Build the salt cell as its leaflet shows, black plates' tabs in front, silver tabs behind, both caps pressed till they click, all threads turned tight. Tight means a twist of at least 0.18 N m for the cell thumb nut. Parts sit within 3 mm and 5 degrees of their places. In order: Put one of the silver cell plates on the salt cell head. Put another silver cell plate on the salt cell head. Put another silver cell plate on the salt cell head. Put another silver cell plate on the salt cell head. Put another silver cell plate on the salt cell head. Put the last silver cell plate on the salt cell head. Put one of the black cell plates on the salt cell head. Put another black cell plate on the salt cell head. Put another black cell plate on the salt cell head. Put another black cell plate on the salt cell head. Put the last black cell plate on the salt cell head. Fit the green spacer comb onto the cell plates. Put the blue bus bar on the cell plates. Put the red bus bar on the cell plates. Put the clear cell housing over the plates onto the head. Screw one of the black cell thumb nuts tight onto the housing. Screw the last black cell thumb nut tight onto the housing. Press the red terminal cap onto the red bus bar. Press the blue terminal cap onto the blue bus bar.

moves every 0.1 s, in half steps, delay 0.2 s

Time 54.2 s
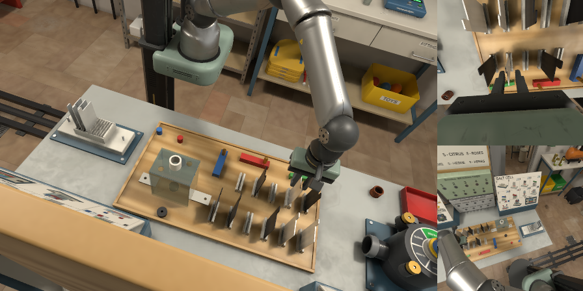C554 R570663336500600500404500528022e544571416

hold
hold
R500500500500500500478
hold
hold
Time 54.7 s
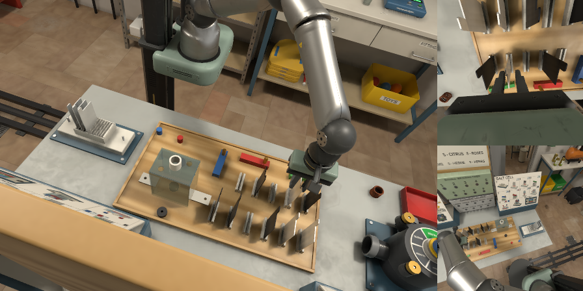C554 R570665336500600500404500528022e544572416

hold
R500494500
R500482500
R500468500
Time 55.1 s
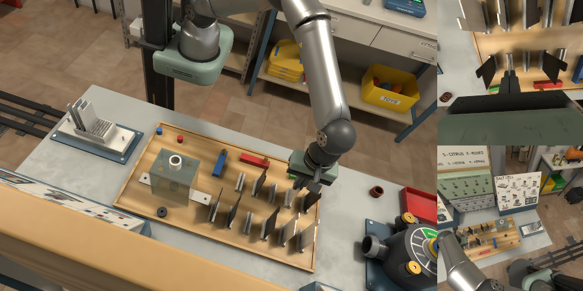C554 R570665336500600500404500528001e544572416

R500460500
R498448502
R494432503
R479418507
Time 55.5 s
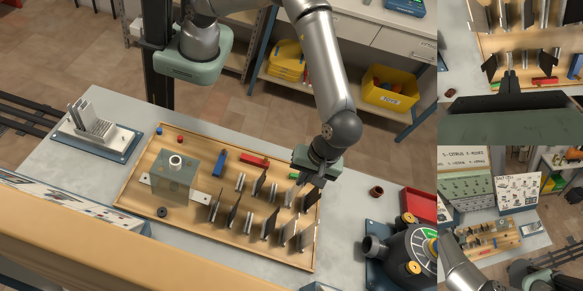C554 R570657336500600500404500528001e543570417

R460412513
R441418518
R422434523
R409456528500500500500
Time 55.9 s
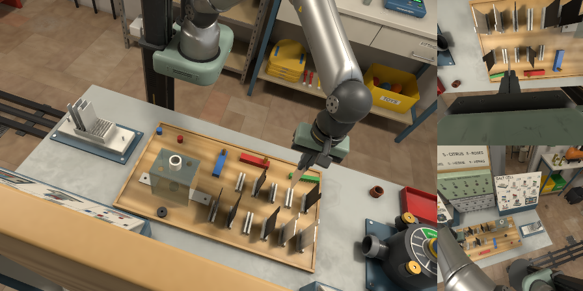C554 R563639339500600500404500528001e538561422

R403472531
R399484532
R397494532
R397500532
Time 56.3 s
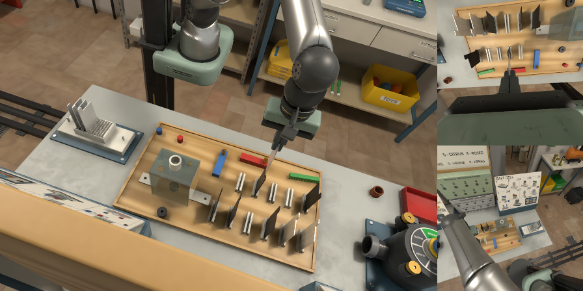C554 R543630345501600500404501528001e528550430

R399502532500500500500
R397502532
R397504532500502500500
R399504532
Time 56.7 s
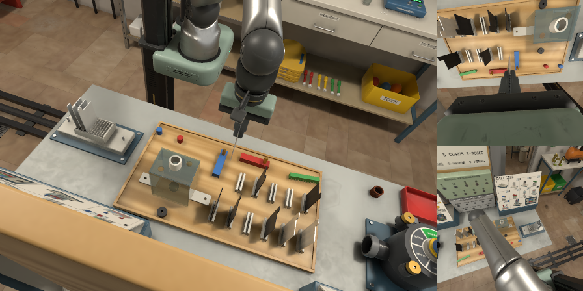C554 R520630352501600499404501528001e518542437

R397502532
R397502532
R399504532500500500500
R396504534
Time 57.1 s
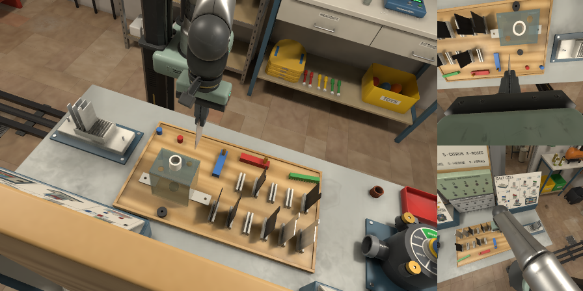C554 R497631359501600499404501529001e509538442

R397502532
R397504532
R399504532
R397504532500502498500
